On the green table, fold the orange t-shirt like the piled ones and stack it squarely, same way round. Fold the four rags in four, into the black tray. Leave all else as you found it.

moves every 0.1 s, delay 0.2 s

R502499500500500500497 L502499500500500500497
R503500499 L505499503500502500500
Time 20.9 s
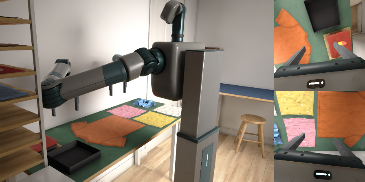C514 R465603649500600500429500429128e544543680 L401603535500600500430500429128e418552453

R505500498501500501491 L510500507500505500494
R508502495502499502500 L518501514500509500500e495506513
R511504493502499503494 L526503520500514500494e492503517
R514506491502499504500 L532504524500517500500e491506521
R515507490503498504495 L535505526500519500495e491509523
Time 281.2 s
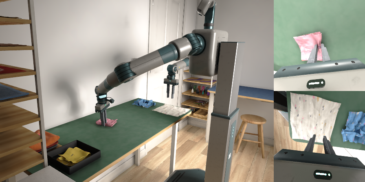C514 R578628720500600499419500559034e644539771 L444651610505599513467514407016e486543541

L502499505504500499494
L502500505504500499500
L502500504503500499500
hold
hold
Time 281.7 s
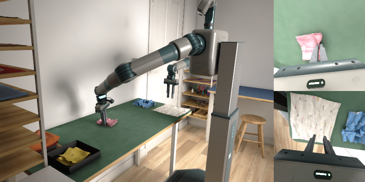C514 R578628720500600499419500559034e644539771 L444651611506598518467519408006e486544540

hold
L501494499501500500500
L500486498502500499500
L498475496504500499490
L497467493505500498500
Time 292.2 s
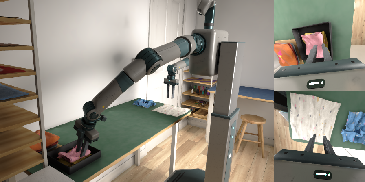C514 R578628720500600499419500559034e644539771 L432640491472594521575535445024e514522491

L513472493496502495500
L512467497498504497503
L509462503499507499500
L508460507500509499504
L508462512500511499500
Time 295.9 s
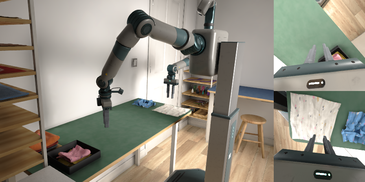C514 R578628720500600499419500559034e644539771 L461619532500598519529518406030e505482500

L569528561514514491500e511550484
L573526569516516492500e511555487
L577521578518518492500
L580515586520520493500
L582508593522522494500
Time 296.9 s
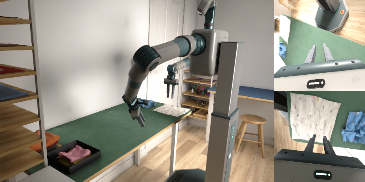C514 R578628720500600499419500559034e644539771 L517635584535580549494554416030e513522493

L571496565513531499500e489567543
L566497557510533501500e486564551
L560498552509534503500e482558558
L554498547507535505500e479553565
L547498543507535508500e477545571
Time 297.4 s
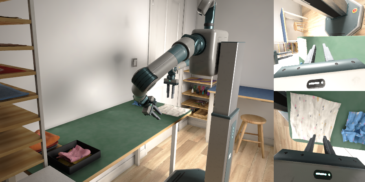C514 R578628720500600499419500559034e644539771 L546633612557568546467571437030e510548505

L541497540506535511500e476538576
L533497537506535514500e475530579
L526497534505534516500e475522582
L518497531505533518500e476514583
L511497529504532520500e477507583
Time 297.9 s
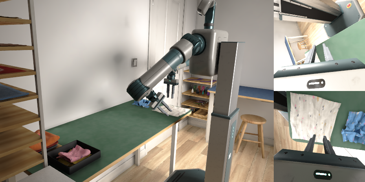C514 R578628720500600499419500559034e644539771 L565632629567571523437570467030e503566532

L504496528504530521500e478500582
L498495527504528522500e480495580
L493494526504526522500e482489576
L489493525504525523500e484485572
L486492524504523522500e488482568
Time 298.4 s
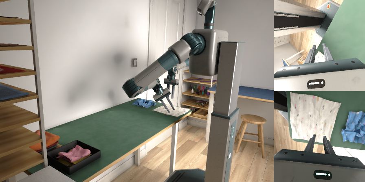C514 R578628720500600499419500559034e644539771 L569631640552585503415552502030e495569563

L485491523504520522500e490480563
L484490522504518521500e492479557
L484490520504516519500e494479551
L484490519504514518500e496480544
L485490517503512516500e496481538
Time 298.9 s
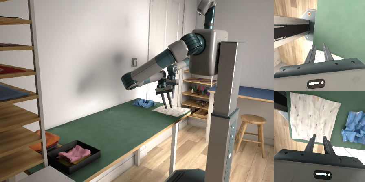C514 R578628721500600499419500559034e644539771 L565629650526597496409525531030e491563589

L487490514503510513500e498483532
L489491511502508511500e499486526
L491493508502506508500e500489519
L494495505501504506500
hold
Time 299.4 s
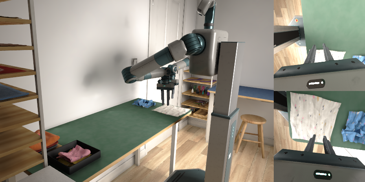C514 R579628720500600499419500559034e644539771 L559625657505600499412505547030e490556604

hold
hold
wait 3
L499500498
hold
hold
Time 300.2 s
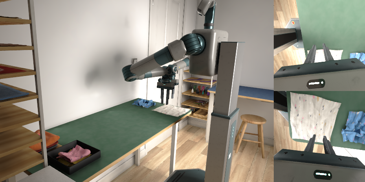C514 R579628721500600499419500559034e644539771 L558624658500600499413500550030e491554607

L500500498
hold
hold
R511499495 L508500501
R522499491 L517500503501501500500
R539501486501500500500 L529501506501502500500
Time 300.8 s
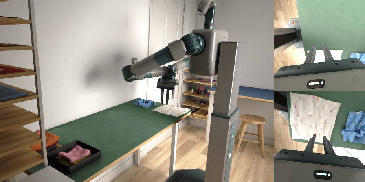C514 R579628721500600499419500559034e644539771 L557624658500600499413500550030e490554607

R550502483 L537503508501503501503
R556504481 L542505509500503501500
R557505481 L542508509500503501500
R553507481 L539511509500503500500
R549509482500500500500e533504497 L535513508501503500500
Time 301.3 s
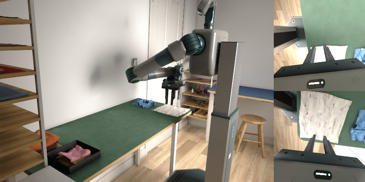C514 R594629715499600500419500559034e653540771 L569626661499600500415499552033e496559615

R543511484e529504496 L531515507501503500500
R538512486e526504496 L528517506501503500500
R533514488500500501500e522505494 L524519505501503501500
R528515489e520507494 L521520504501503500500
R521517491501500501500e514508495 L516522503501503501500
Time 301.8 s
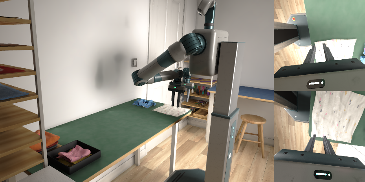C514 R611633709499600500419499559034e666543769 L582631664499600501417499555033e506565624

R516518493 L511523502500503500500
R510522496 L507526501500503500500
R505526497 L504529500
R503530498 L502531500
R501530499 L501531499
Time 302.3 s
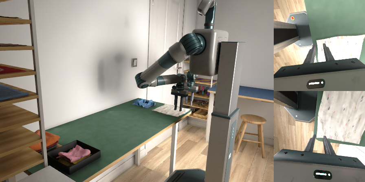C514 R618640706498600501419498559034e671546767 L587640665499600501419498559033e512570626

R501526499 L500527498
R500520499 L500521498
R501513499 L500513498
hold
R500502499
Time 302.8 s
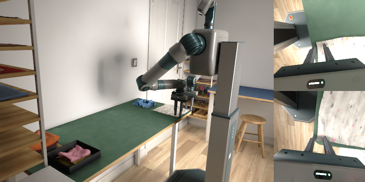C514 R619651706498600501419498559034e671551765 L587651665499600501420499559033e515574623

hold
hold
R499500499500500500495 L499500500500500500496
R498500500500500500490 L498500501500500500491
R497500501 L497500502
R497500501500500500495 L497500502500500500494
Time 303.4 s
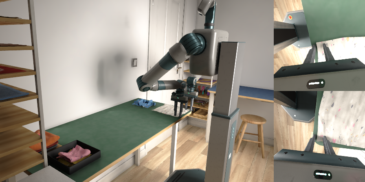C514 R619652706498600501419498559032e671551765 L587652665498600501420498559033e515575623

R496500502 L496500502
R496500502500500500495 L496500502500500500495
R495500502 L495500502
R496500502500500500496 L495500502501500500495
R496500502 L495500502
